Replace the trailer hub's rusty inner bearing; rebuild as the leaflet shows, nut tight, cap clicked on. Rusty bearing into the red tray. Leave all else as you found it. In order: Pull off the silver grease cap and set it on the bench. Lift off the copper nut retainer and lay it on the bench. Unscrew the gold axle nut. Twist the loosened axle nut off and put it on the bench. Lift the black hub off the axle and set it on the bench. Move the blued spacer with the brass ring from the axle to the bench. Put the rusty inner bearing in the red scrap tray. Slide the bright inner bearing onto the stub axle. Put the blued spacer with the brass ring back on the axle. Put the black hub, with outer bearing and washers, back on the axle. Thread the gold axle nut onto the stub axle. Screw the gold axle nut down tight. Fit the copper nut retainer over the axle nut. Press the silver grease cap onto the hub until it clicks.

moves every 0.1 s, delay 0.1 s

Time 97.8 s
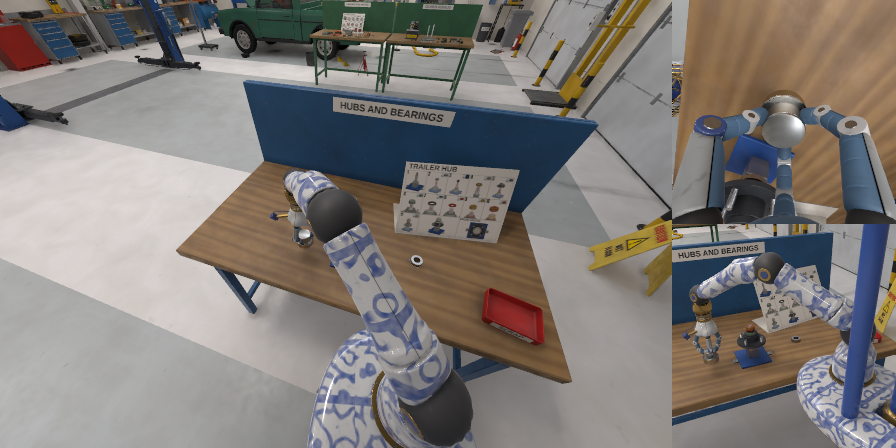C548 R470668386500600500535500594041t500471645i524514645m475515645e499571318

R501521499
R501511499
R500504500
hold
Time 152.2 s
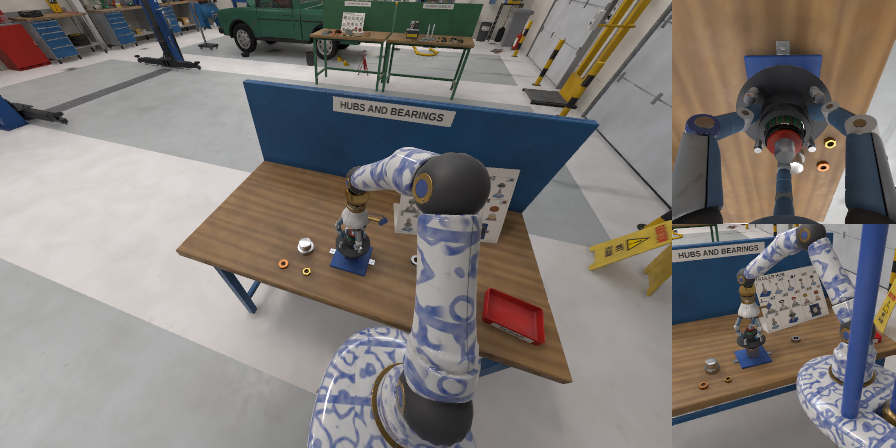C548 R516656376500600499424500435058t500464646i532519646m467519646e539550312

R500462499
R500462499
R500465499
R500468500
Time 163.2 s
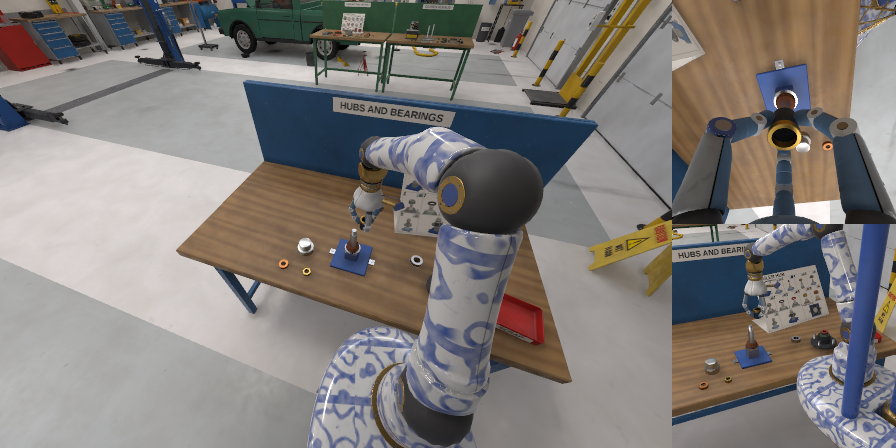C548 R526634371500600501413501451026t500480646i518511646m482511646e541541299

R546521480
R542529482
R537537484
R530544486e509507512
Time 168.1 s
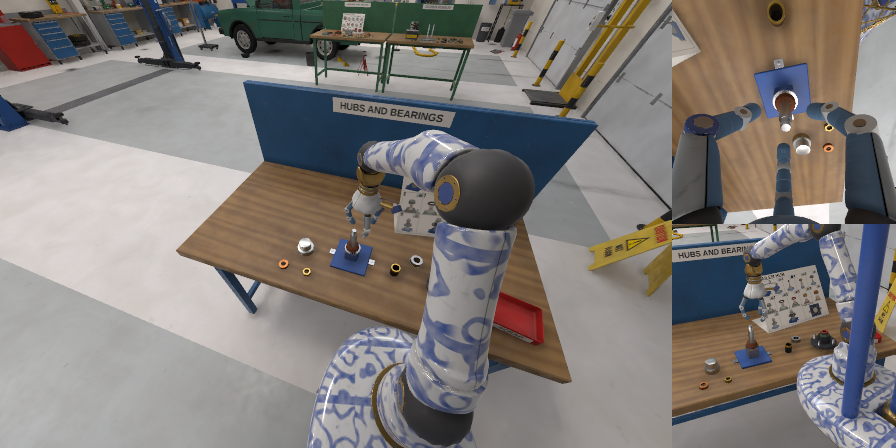C548 R521638374501600500413500451060t500462646i533519646m467519646e540542302

R492535504
R498542501
R500544499
R500542499
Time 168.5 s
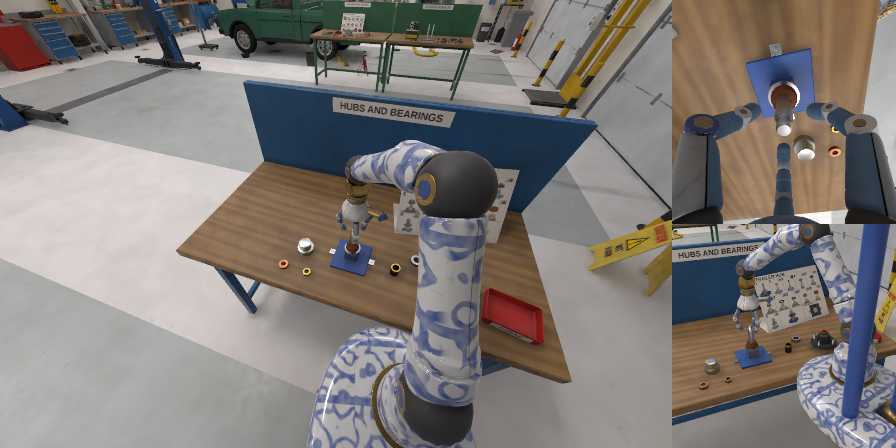C548 R516652376500600500413500451060t500462646i533519646m467519646e538548310

R500533500
R501523500
R501513500
R500506500
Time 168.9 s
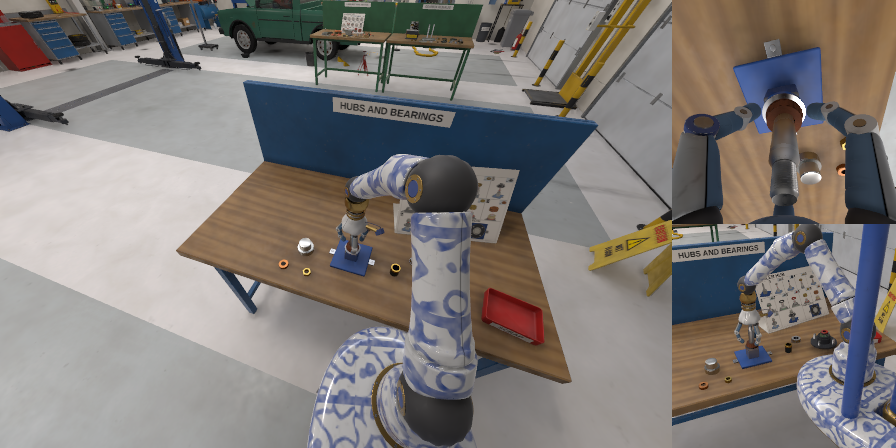C548 R516666376500600500413500451060t500462646i533519646m467519646e538553316

R500502500
R500501500
hold
hold
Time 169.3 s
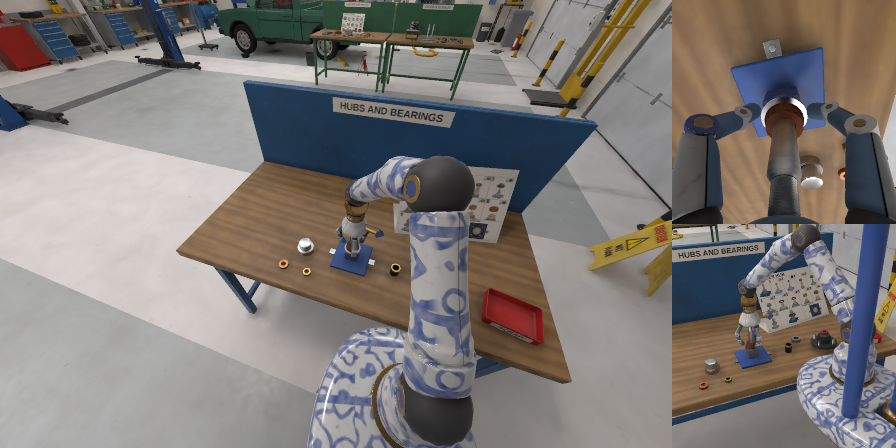C548 R516668376500600500413500451060t500462646i533519646m467519646e538554317

hold
Rt500505500i496498500m504498500
Rt500510500m509495500
Ri496498500
Rt500504500i496498500m504498500
Rt500499500i496498500m499501500
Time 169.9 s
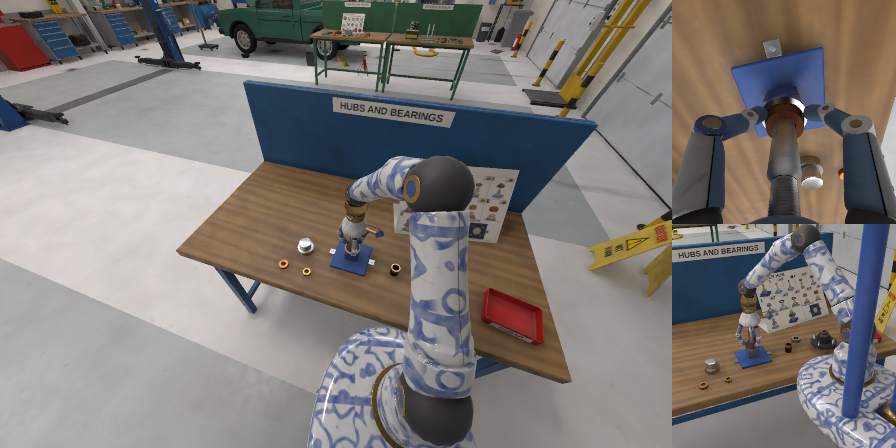C548 R516668376500600500413500451047t500470647i529517646m473515646e538554317

R500500499i496498500
Rt500508498i491495497m510494497
Rt500525490i472484485m530483484
Rt500538479i458476468m544475467
Rt500539476i456475464m545474463
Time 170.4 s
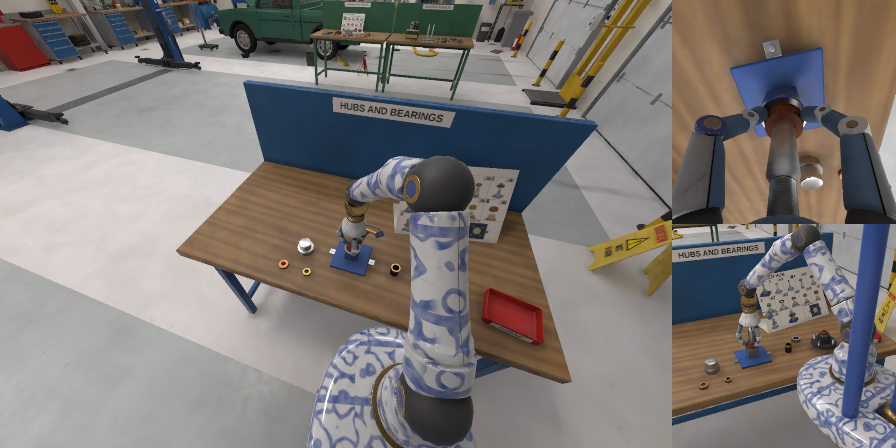C548 R516668376500600500413500451043t500471646i526515646m474515646e538554317

R500499500t500535480i459477469m541476468
R499498500t500532482i462478473m538477472
R499493500t500530484i464479475m537477474
R499485500t500529485i464479476m536477475
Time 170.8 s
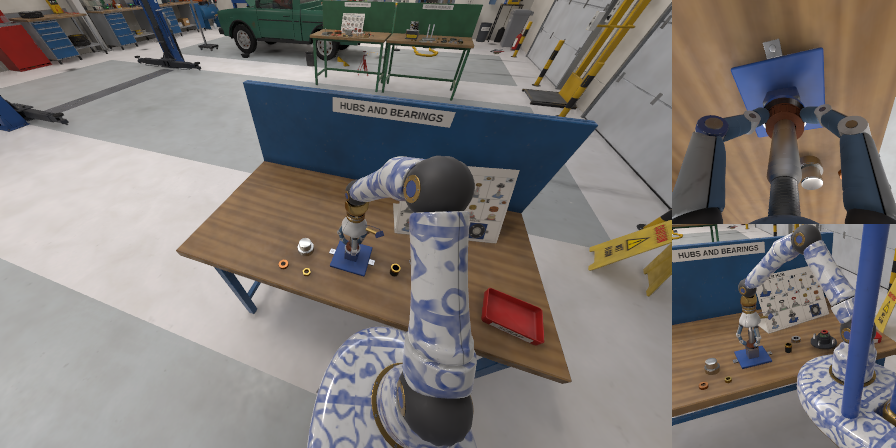C548 R516668376500600500413500451041t500472645i525515646m476515646e538554317

R500474499
R500464500m535478476
R500457500
R500455500i465480477
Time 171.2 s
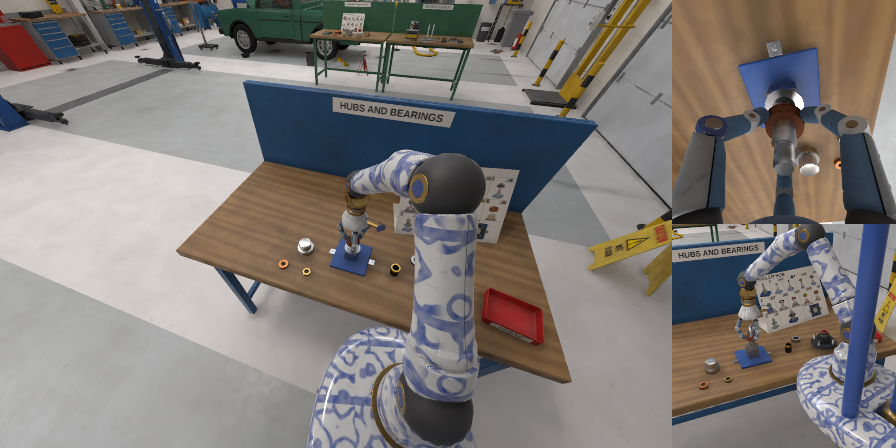C548 R516658376500600500413500451041t500472645i525515646m475515646e538550312

R500459499
R501466499
R508473497
R520481491
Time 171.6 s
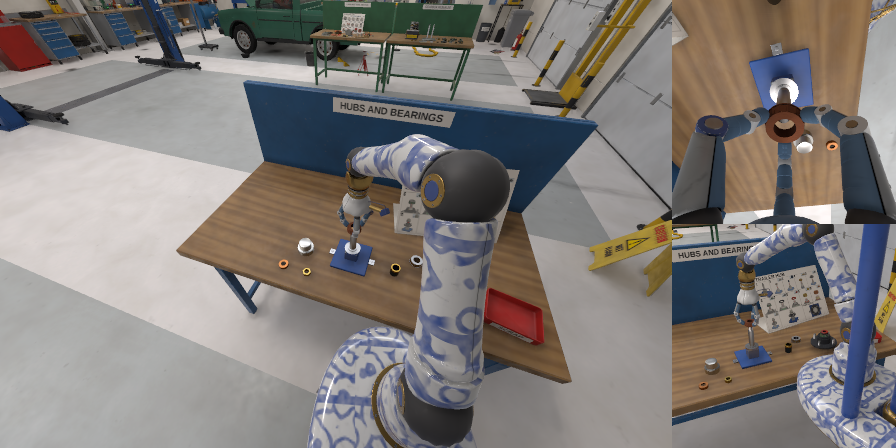C548 R516641376500600501413501451041t500472645i525515646m475515646e539544305

R533488485
R543494481499502500500t500528486
R549498478499505500500
R550500478500509500500
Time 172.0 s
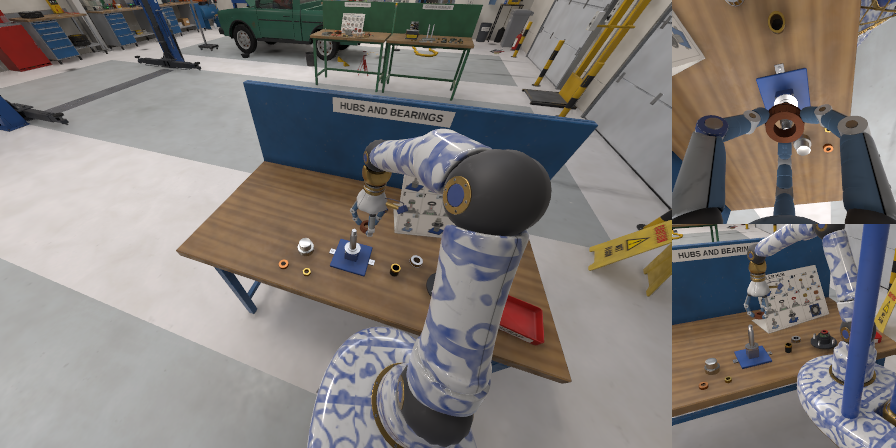C548 R529635370500600500412500452041t500472645i525515646m475515646e543540297

R550500477500511500500
R550500478499512499500
R549501478499512499500
R549502478499512500500
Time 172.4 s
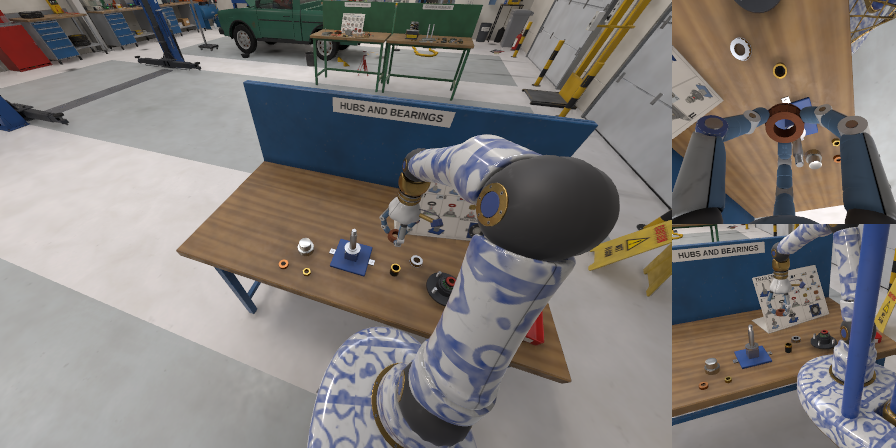C548 R550636360500600500406500466041t500472645i525515646m475515646e547536288

R550502477500512500500
R549503478500512499500
R550504478499513499500
R550505478499513499500
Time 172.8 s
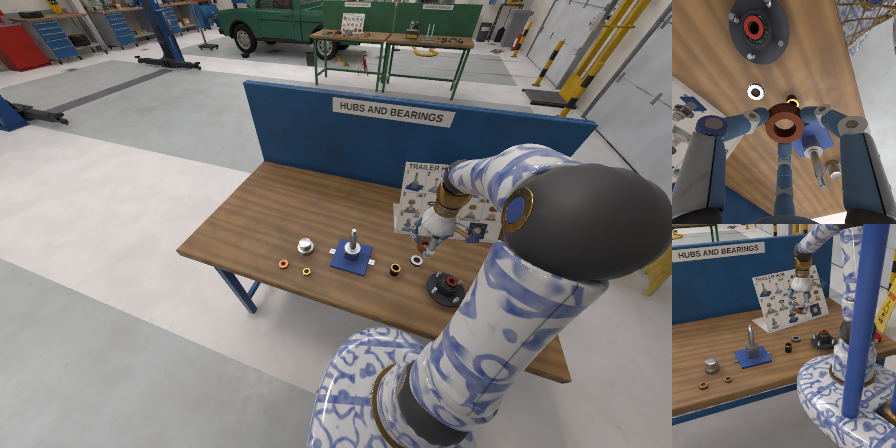C548 R571637351500600501401500483041t500472645i525515646m475515646e550535282

R549506478500512499500
R548506477500512500500
R549507478500512500500i465481478
R549509478500512499500
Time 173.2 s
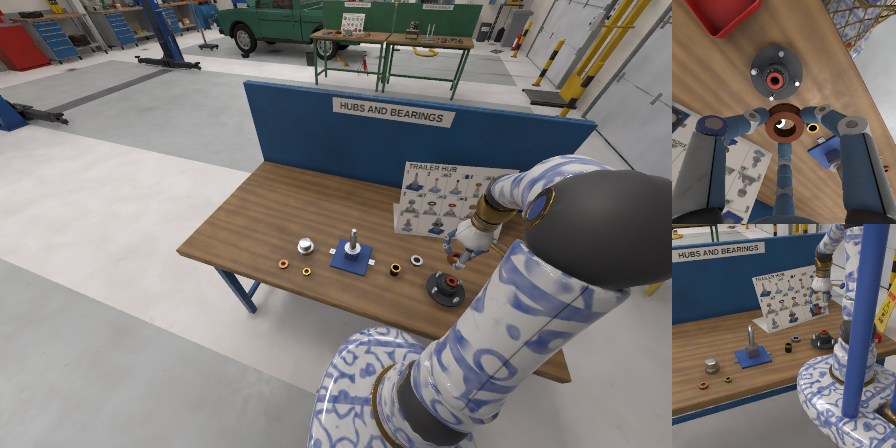C548 R593639341499600500400499502041t500472645i525515646m476515646e556535282

R549511478500512499500
R548513479500512499500
R547515479499512499500
R547518479499513499500
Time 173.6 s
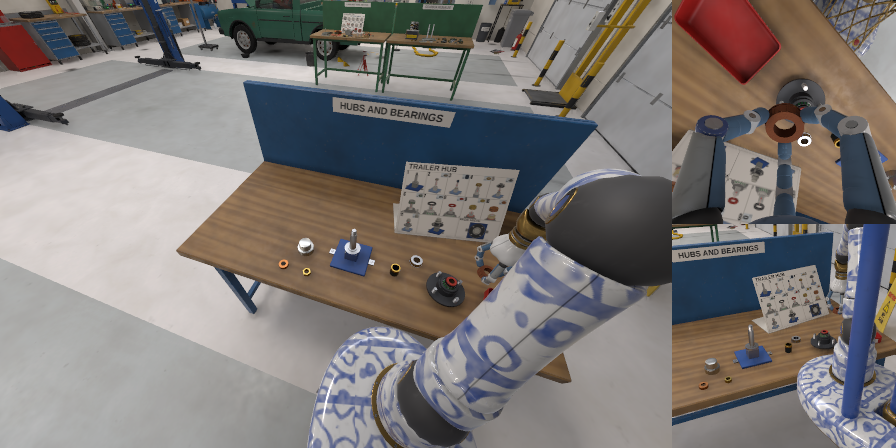C548 R613644332499600500402499519041t500472645i525515646m475515646e564538284

R544522480500512499500e526515511
R542527481500512499500
R537532483500512499500
R531538486500511499500
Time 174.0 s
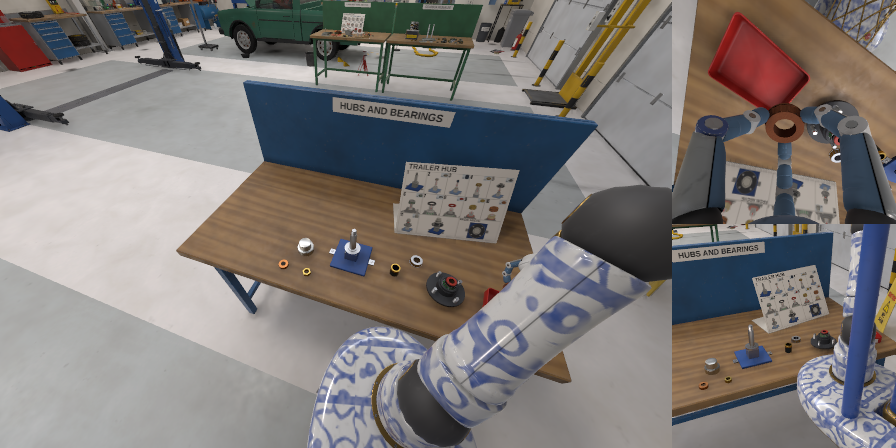C548 R633654323499600500407500537041t500472645i525515646m475515646e576545288

R521538491500508499500
R510531496
R503522499501501499500
R501515500
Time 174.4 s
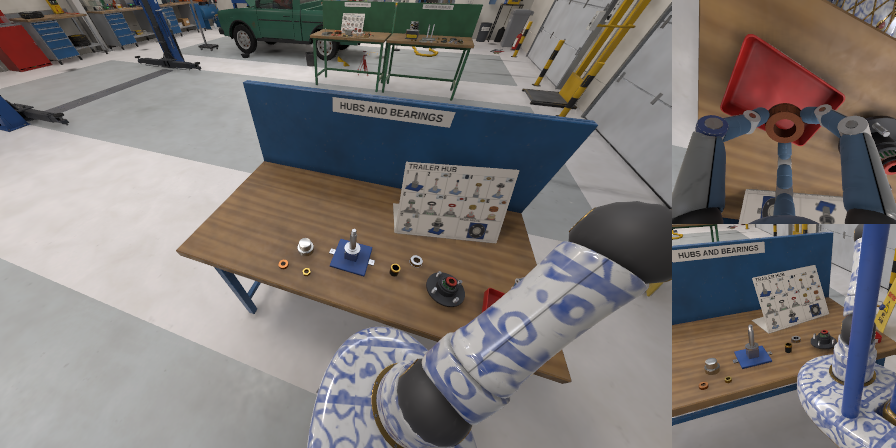C548 R642669318500600499412500547041t500472645i525515646m475515646e587553291

R500509500
hold
hold
hold
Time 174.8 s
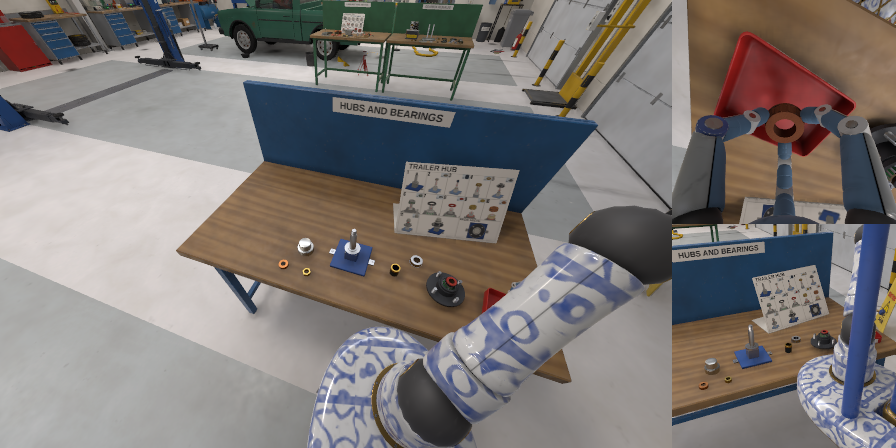C548 R643674318500600500412500548041t500472645i525515646m475515646e589555292

R500505499
R500511497
R500517497
R500521499
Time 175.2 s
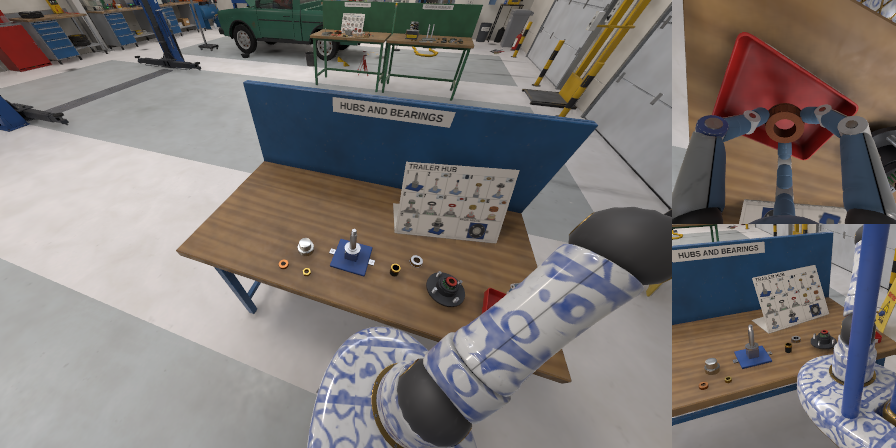C548 R643676318500600500412500548041t500472645i525515646m475515646e590556293

R500519500
R500513500
R500507500
R500503500
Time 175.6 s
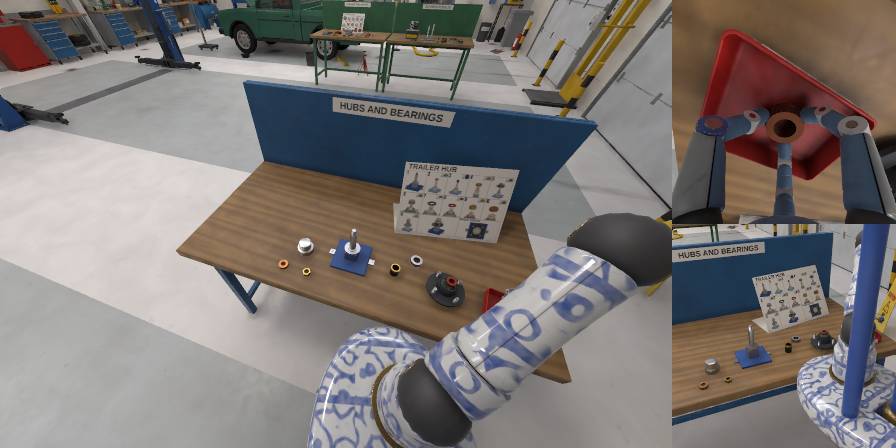C548 R643683317500600500412500548041t500472645i525515646m475515646e593560294

hold
hold
Rt500521490i472485485m528483484
R500500500500499500500t500508498i490495497m510494497
Rt500499500i500500501m500500501
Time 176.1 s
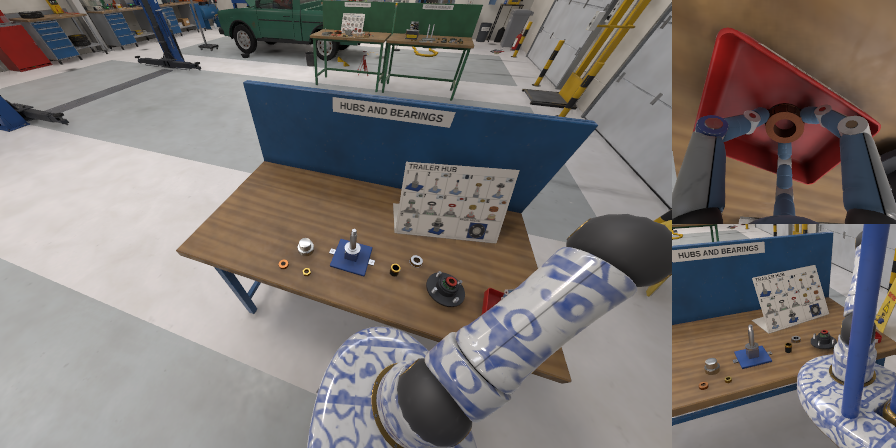C548 R643685317500600500412500548042t500472645i525515646m475515646e594561294

R500500500500499500500t500499500i501501500m499501500
R500500500500498500500t500498500i501501500m499501500
R500499500i501501499m499501499
R500492500t500495500i505502500m495503500
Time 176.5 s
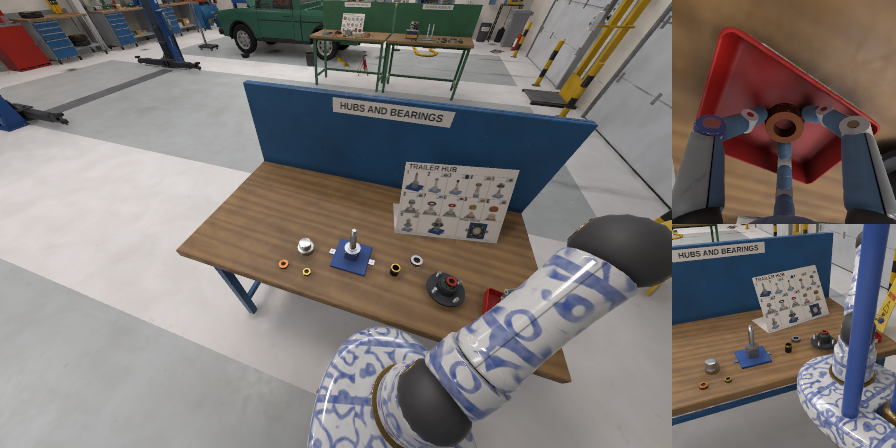C548 R643685317500600500411500546047t500470646i527517646m473516647e594561294

R499482500t500493500i506503500m494503500
R498470501i505502500m495502500
R496463503
R487462511i501500500m499500500
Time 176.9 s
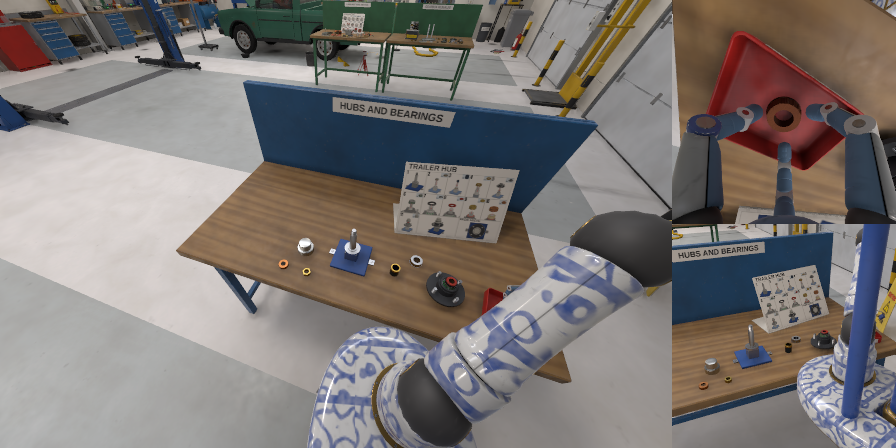C548 R642678317500600500411500545058t500463646i532519646m468519646e590557292

R477466519e472481503
R468474526
R463482531
R461488533499500501500
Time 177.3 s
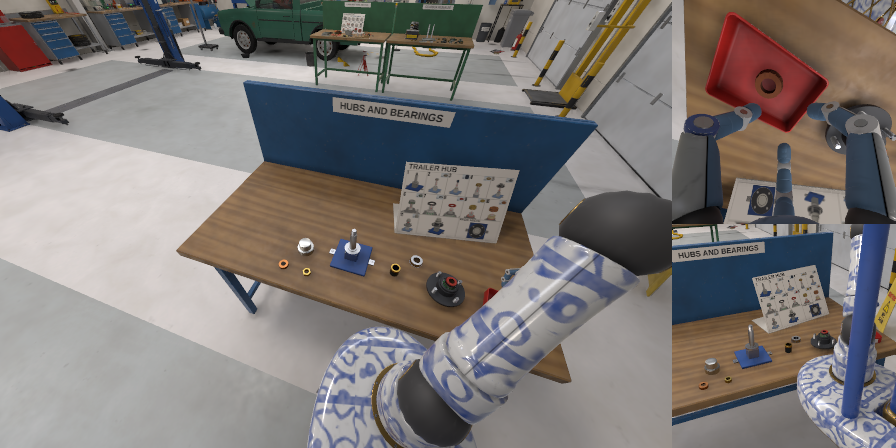C548 R633663325501600501411500545060t500462646i533519646m467519646e579548292

R460492534
R459496534
R459499534500501501500
R459500534
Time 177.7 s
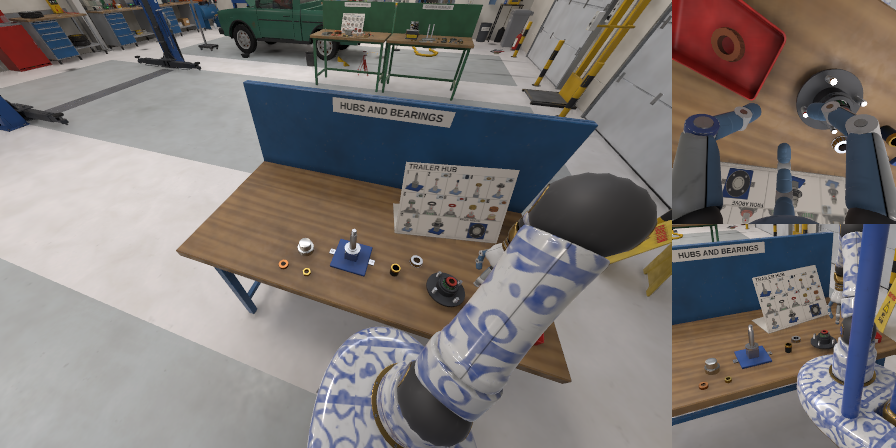C548 R616660339500600500411500545060t500462646i533519646m467519646e570546296

R459502534
R459505533
R460507533500501500500
R461512533
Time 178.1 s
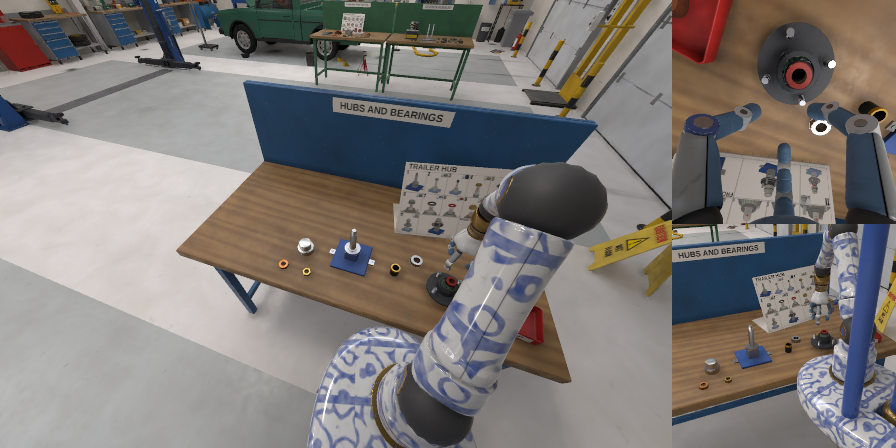C548 R599661354500600500411500546060t500462646i533519646m467519646e563546302

R462517532
R468525527
R474530521501501500500
R485529512
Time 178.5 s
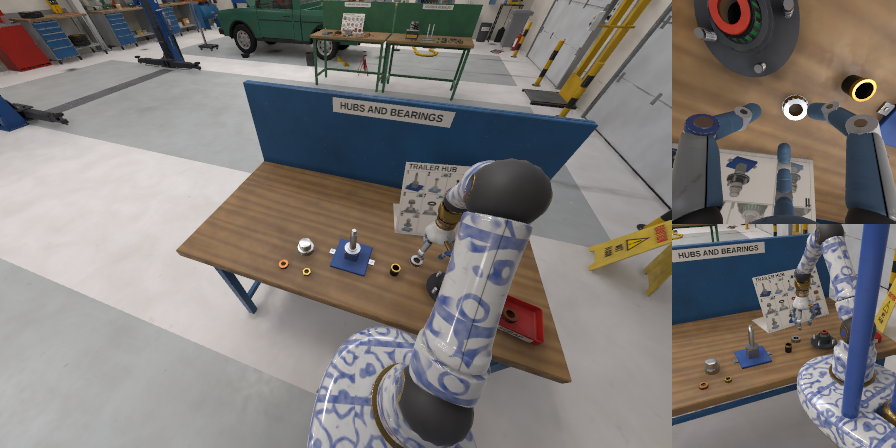C548 R583668367500600499412501547060t500462646i533519646m467519646e558552312

R494523505
R498516501
R499509500
R500505500
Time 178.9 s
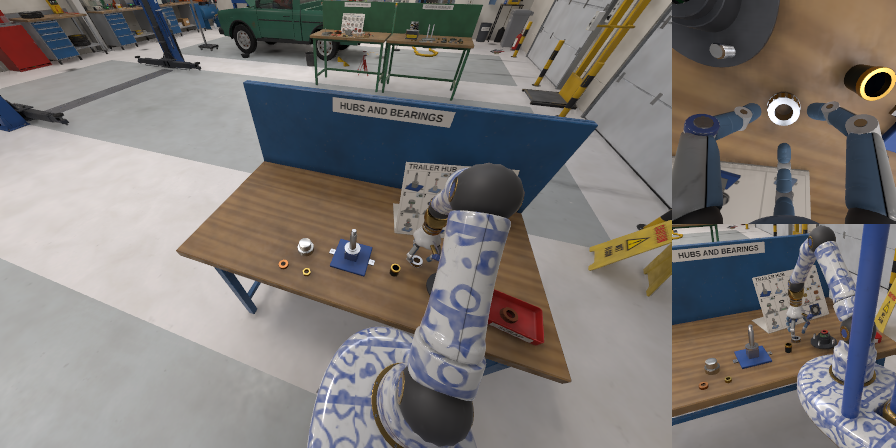C548 R579678371500600499412500548060t500462646i533519646m467519646e557557318

hold
hold
hold
hold
R501506499
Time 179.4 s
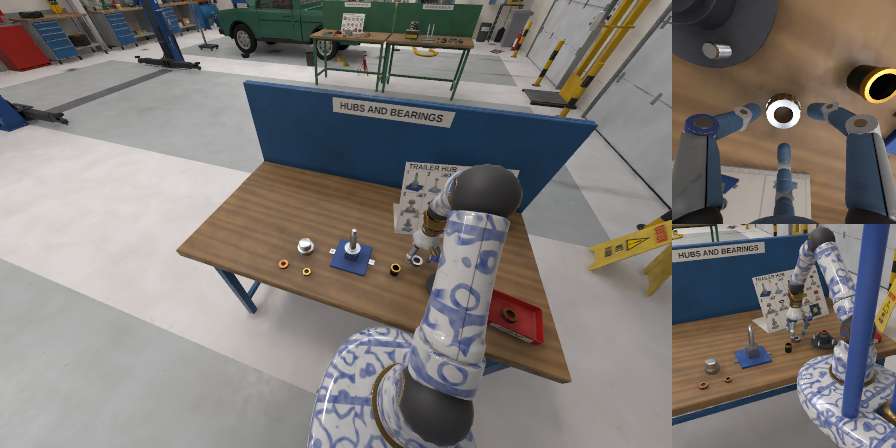C548 R579680371500600500412500548060t500462646i533519646m467519646e558558318

R501512498
R501513498
R500510499
R500507500
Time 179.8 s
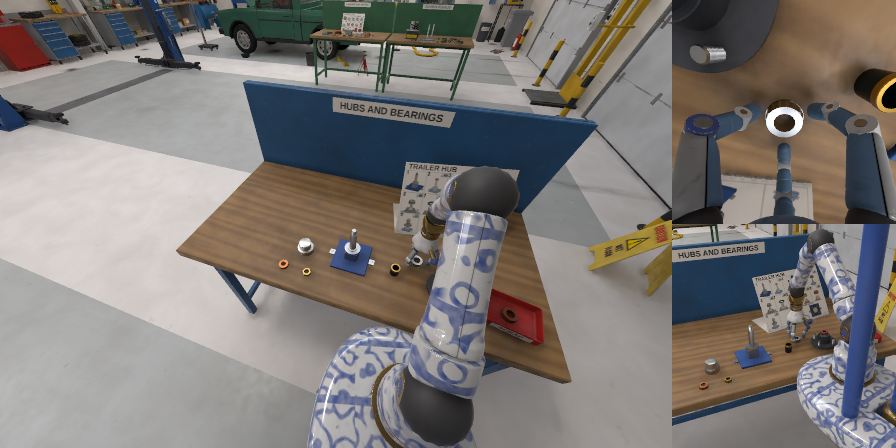C548 R579684370500600500412500548060t500462646i533519646m467519646e558560320

R500504500
hold
R500500500
hold
R500501500
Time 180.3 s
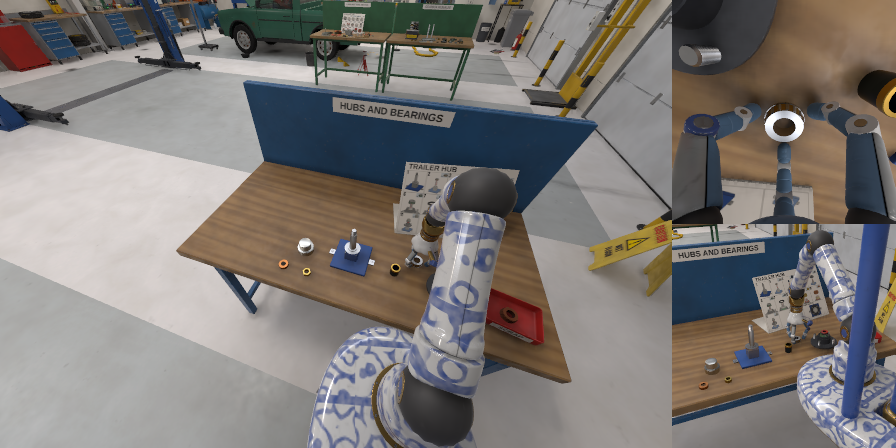C548 R579686370500600500412500548060t500462646i533519646m467519646e559561321

hold
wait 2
Rt500504500i496498500m504497500
Rt500510500i491495500m508495500
Rt500509498i488493497m512493497
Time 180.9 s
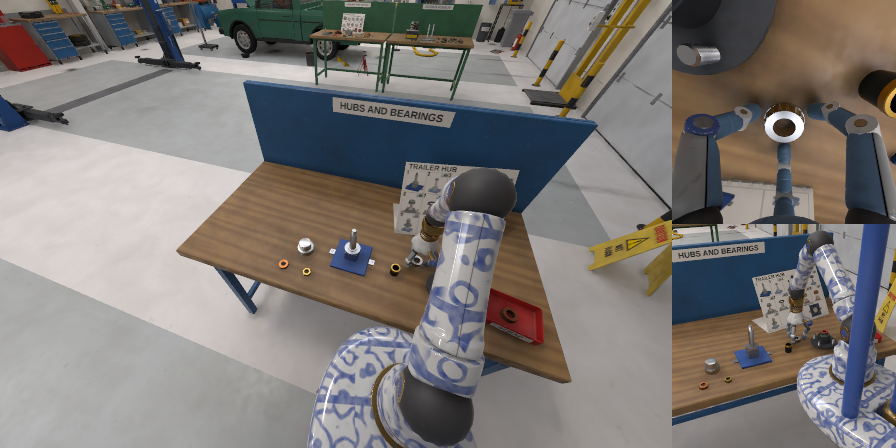C548 R579686370500600500412500548059t500463646i533519646m468519646e559561321

Rt500500501i500500501m501500500
Rt500502499i497498499m503498499
R500499500t500520493i477487489m523487489
Rt500535483i460477473m540477473
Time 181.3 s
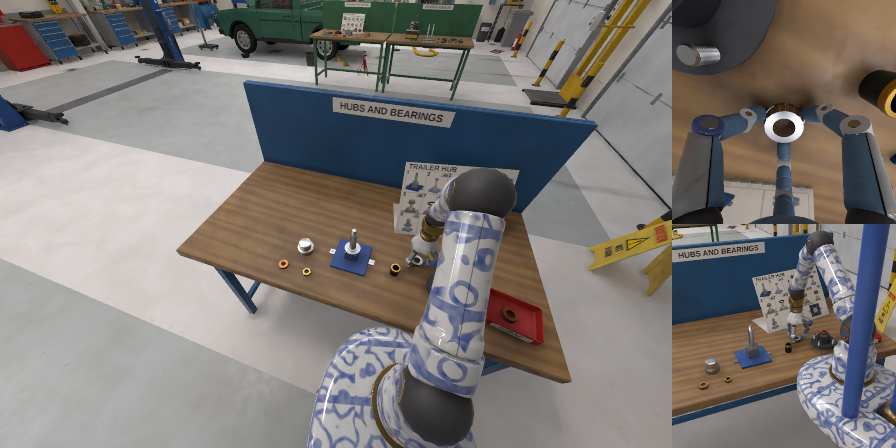C548 R579686370500600500412500548048t500468646i528516646m473515646e559561321

Rt500540476i454474461m545474461
Ri455474462m544474462
R500498500t500537477i455474463m543474463
R500494500t500536478i456474464m543474464
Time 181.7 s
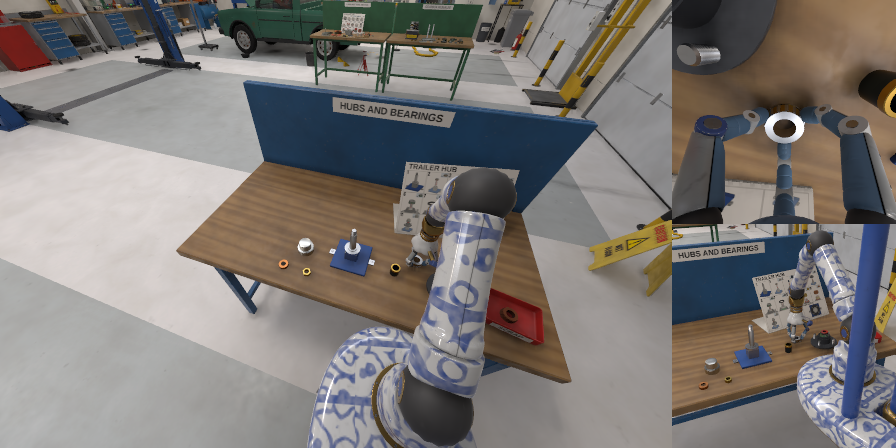C548 R579686370500600500412500548041t500472645i525515645m476515645e559561321

R500486500i455474463m543474463
R499475500e493486489
R497462500e490481484
R493455500e488478480
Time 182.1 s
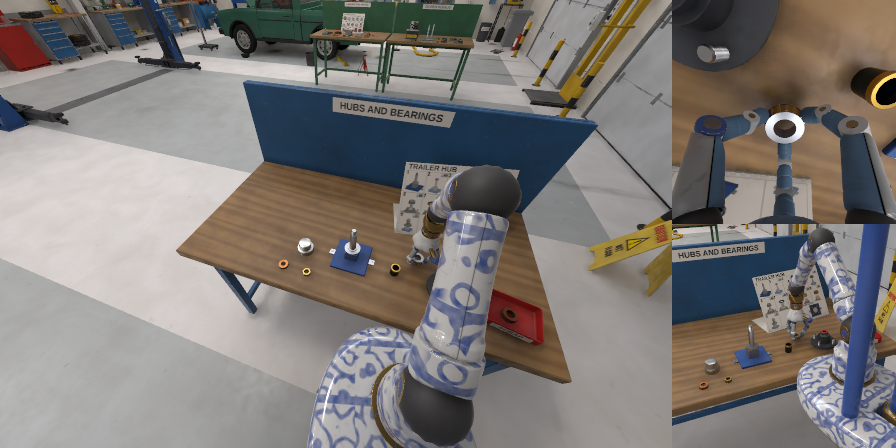C548 R579680370500600500412500548041t500472645i525515645m476515645e557558318

R488451501e486478478
R481452502e485479479
R474455503e484482480
R468460503e483485482
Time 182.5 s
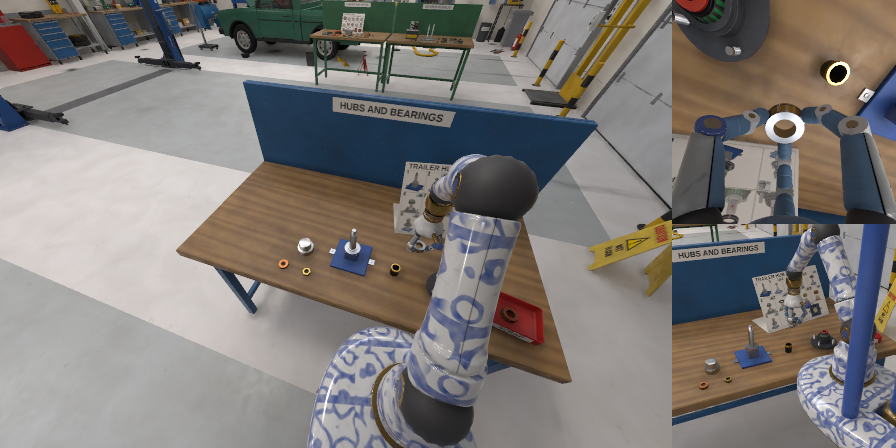C548 R574660371500600500412500548041t500472645i525515645m476515645e552548309

R462465503
R456470504
R453476504
R452481505
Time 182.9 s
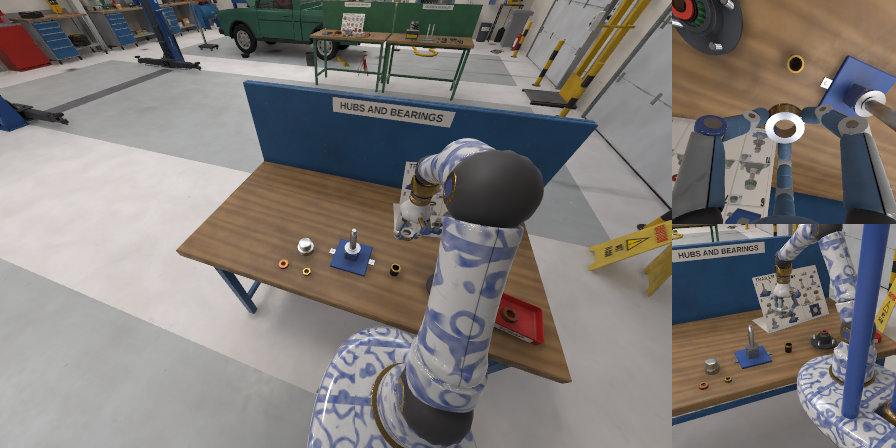C548 R558645372501600500412500548041t500472645i525515645m476515645e544542302

R450486505
R449490504
R448493504
R451496504
